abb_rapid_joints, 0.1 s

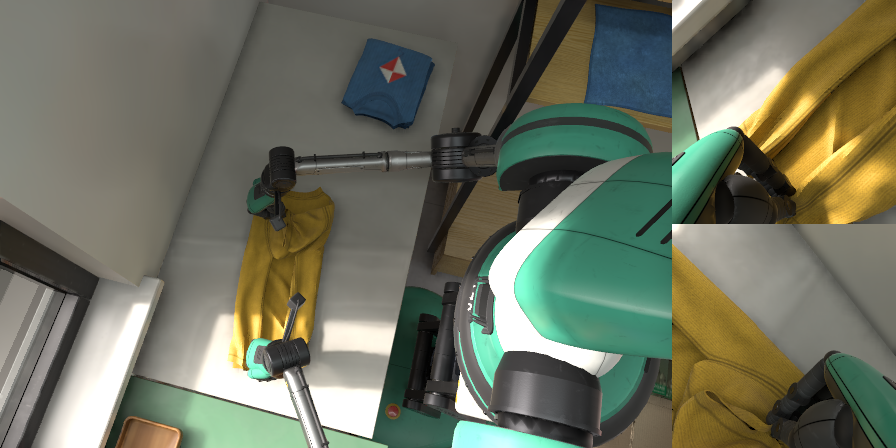R joints 21 20 -24 81 24 -78 6, 473 -191 36, -36 -8 -93, 90 22 -37, 0, tips 13 44 124, 22 49 125, 2 51 126, -13 47 121, -28 49 110. L joints 30 37 -63 101 28 -75 60, 383 107 28, -34 -2 -94, -94 -4 34, 0, tips 11 -42 125, 17 -54 126, 4 -55 126, -13 -47 122, -28 -49 109. Torso joints 446. Base. Camera 247 195 1199, 8 -32 -94, -97 -24 0
T_ROB_R: MoveAbsJ [21.1,19.6,-24.0,81.2,24.2,-78.2,5.8], vmax, fine, tool0;
T_ROB_R: g_MoveTo 0.0;
T_ROB_R: Set_thumb [13.5,43.6,123.8];
T_ROB_R: Set_index [21.8,49.0,125.3];
T_ROB_R: Set_middle [2.2,51.3,126.4];
T_ROB_R: Set_ring [-12.6,46.8,121.5];
T_ROB_R: Set_little [-28.0,48.8,109.5];
T_ROB_L: MoveAbsJ [30.2,36.7,-63.2,100.6,28.5,-74.9,59.8], vmax, fine, tool0;
T_ROB_L: g_MoveTo 0.0;
T_ROB_L: Set_thumb [10.8,-42.3,124.8];
T_ROB_L: Set_index [17.0,-53.6,126.3];
T_ROB_L: Set_middle [4.1,-55.2,125.7];
T_ROB_L: Set_ring [-12.6,-46.8,121.5];
T_ROB_L: Set_little [-28.0,-49.2,109.2];
Set_torso [446.5];
Set_base [0.0,0.0,0.0];

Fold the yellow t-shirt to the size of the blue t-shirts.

T_ROB_R: MoveAbsJ [20.8,19.6,-23.8,81.1,24.0,-76.4,5.6], vmax, fine, tool0;
T_ROB_R: Set_thumb [22.3,86.0,95.5];
T_ROB_R: Set_index [17.9,22.8,110.8];
T_ROB_R: Set_middle [5.2,36.3,117.7];
T_ROB_R: Set_ring [-12.6,47.5,121.4];
T_ROB_R: Set_little [-27.9,48.8,109.5];
T_ROB_L: MoveAbsJ [30.2,36.4,-63.2,100.1,26.8,-74.4,60.5], vmax, fine, tool0;
T_ROB_L: Set_thumb [18.0,-71.1,111.9];
T_ROB_L: Set_index [19.7,-35.1,118.8];
T_ROB_L: Set_middle [4.8,-46.5,122.3];
T_ROB_L: Set_ring [-12.6,-46.7,121.5];
T_ROB_L: Set_little [-27.9,-49.4,109.1];
Set_base [-0.1,0.0,0.0];
